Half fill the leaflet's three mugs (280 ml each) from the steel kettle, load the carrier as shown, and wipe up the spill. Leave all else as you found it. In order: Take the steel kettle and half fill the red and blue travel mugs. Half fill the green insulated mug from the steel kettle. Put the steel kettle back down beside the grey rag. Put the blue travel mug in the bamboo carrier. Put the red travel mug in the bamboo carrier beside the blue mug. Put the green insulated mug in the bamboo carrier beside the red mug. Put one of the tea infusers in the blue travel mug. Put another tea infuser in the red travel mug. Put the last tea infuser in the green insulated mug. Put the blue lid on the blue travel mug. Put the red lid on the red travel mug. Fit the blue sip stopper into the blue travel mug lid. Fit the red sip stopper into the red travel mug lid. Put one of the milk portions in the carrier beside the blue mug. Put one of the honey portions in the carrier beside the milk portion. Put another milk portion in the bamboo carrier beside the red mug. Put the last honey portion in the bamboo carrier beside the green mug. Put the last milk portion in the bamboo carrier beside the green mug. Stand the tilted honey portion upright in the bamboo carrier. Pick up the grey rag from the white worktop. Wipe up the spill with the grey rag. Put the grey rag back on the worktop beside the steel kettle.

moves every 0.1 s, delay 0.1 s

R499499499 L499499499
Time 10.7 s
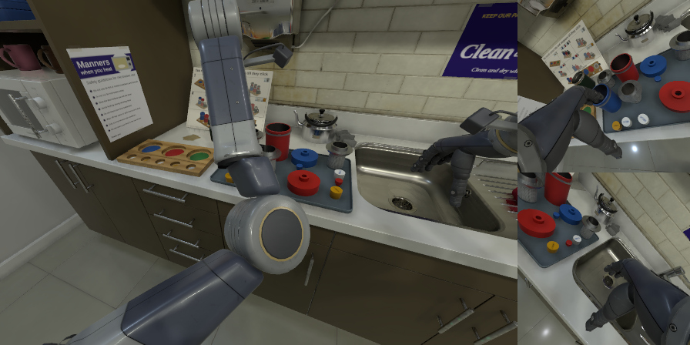C535 R595565335500600500504500600096t515488623i521606624m504606625r487607622l472604602e624561255 L488548368500600500496500400096t515512623i521394624m504394625r487393622l472396602e500553292 E502535

R499498499 L499498499
R499495499e500496501 L498495499e499496501
R498490499e500491501 L498491499e500491500
R498486499e500487500 L499486498e500487500
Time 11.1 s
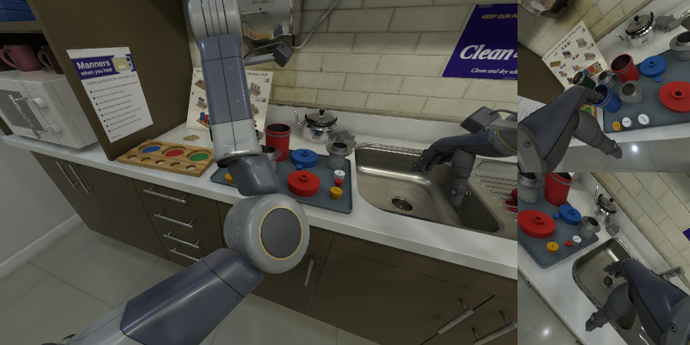C535 R595565335500600500504500600096t515488623i521606624m504606625r487607622l472604602e624562255 L488548368500600500496500400096t515512623i521394624m504394625r487393622l472396602e500553292 E502535

R499482499e500484501 L499483498e500484500
R500478499e500480501 L499479499e499480501
R499475499e500477502 L499475499e498477501
R498475498e499478502 L499474499e498476501
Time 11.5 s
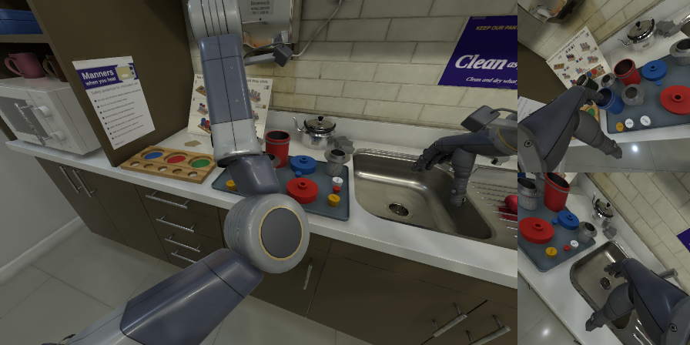C535 R595564335500600500503500600096t515488623i521606624m504606625r487607622l472604602e624561255 L488547368500600500496500400096t515512623i521394624m504394625r487393622l472396602e500552293 E502535

R499477498e500480501 L498477499e499479501
R499478499e500479501 L498479499e500479501
R499477499e500478501 L499478499e500478500
R499477499e500478501 L499477499e500478500
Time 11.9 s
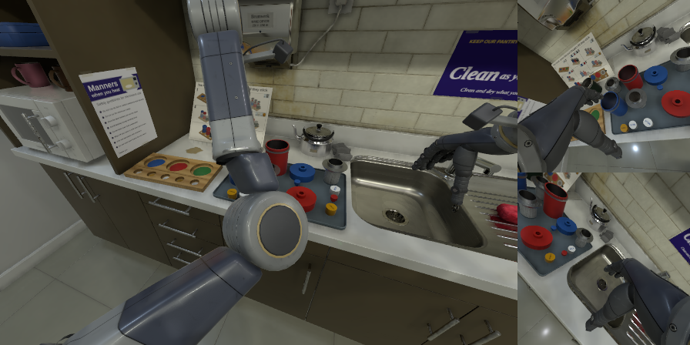C535 R595563335500600500504500600096t515488623i521606624m504606625r487607622l472604602e624562255 L488547368500600500496500400096t515512623i521394624m504394625r487393622l472396602e499553293 E502535

R499477499e500478501 L499477498e500479500
R499477499e500478501 L498478498e500479500
R499477499e500478501 L499478499e499478500
R499480499e500482501 L499481499e499481501
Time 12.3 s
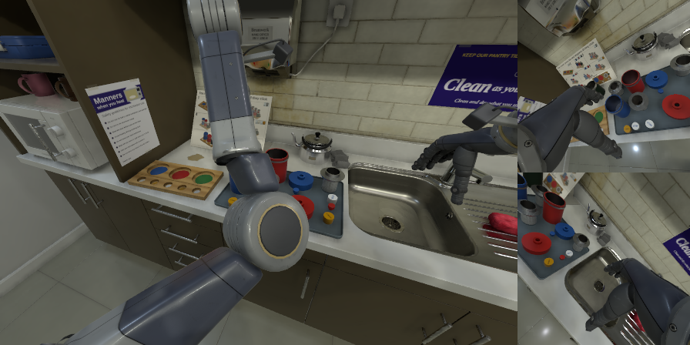C535 R595563335500600500503500600096t515488623i521606624m504606625r487607622l472604602e624560255 L488546368500600500496500400096t515512623i521394624m504394625r487393622l472396602e499551292 E502535

R499482499e500483501 L499482499e500483501
R498479499e500480500 L498479499e500480501
R499477498e500478500 L498477498e500478500
R499477498e500478501 L498477498e500478500
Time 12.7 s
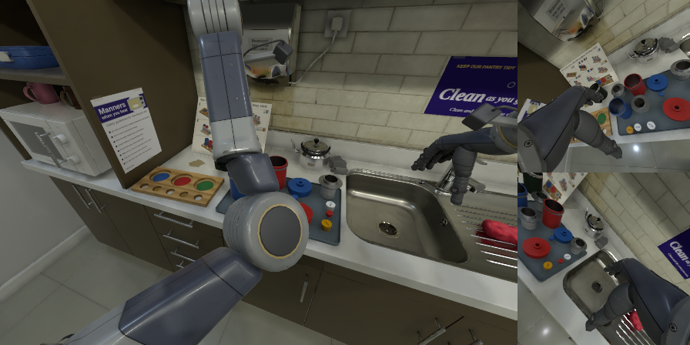C535 R595564335500600500504500600096t515488623i521606624m504606625r487607622l472604602e624562255 L488547368499600500496500400096t515512623i521394624m504394625r487393622l472396602e499553292 E502535

R499476499e500477501 L499476499e499477501
R498476499e500477501 L499476499e499477501
R498476499e500477501 L499476499e499477501
R499477499e500479501 L499478499e500479500
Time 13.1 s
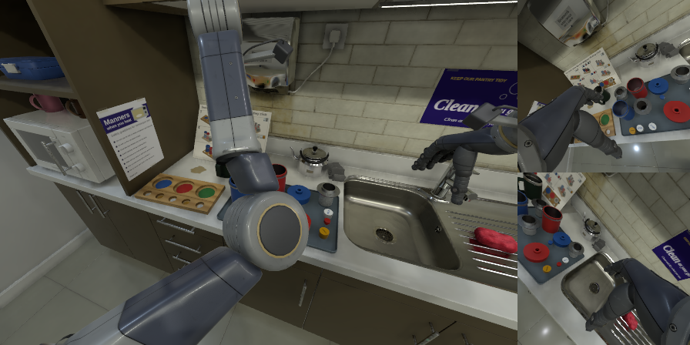C535 R595563335500600500503500600096t515488623i521606624m504606625r487607622l472604602e624562255 L488547368500600500496500400096t515512623i521394624m504394625r487393622l472396602e499553293 E502535

R499476499e500478501 L498477498e500478500
R499477498e500478501 L498478498e500478500
R498476498e500478501 L499477499e499477500
R499480499e500481501 L499480499e499481501
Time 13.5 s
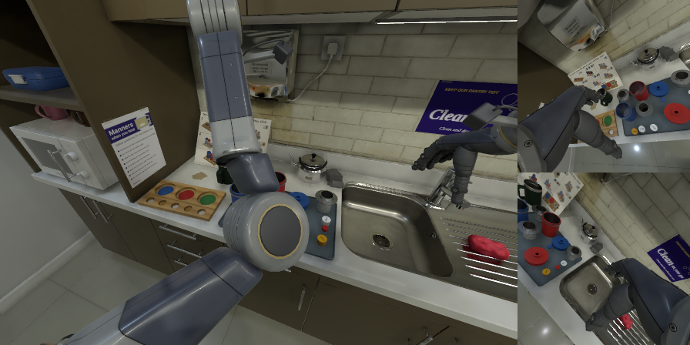C535 R595563335500600500503500600096t515488623i521606624m504606625r487607622l472604602e624562255 L488547368500600500496500400096t515512623i521394624m504394625r487393622l472396602e499553292 E502535

R499480499e500481501 L498480498e500481501
R499481499e500481500 L498481499e501481500
R498483499e500482499 L499483499e501483499
R498487498e500487500 L499488498e501488500
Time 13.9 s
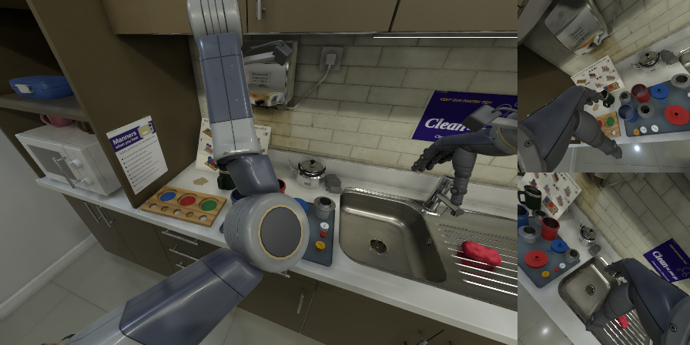C535 R595564335500600500504500600096t515488623i521606624m504606625r487607622l472604602e624562255 L488548368500600500497500400096t515512623i521394624m504394625r487393622l472396602e500553292 E502535

R499492498e500493501 L499492498e500493500
R499496499
hold
hold
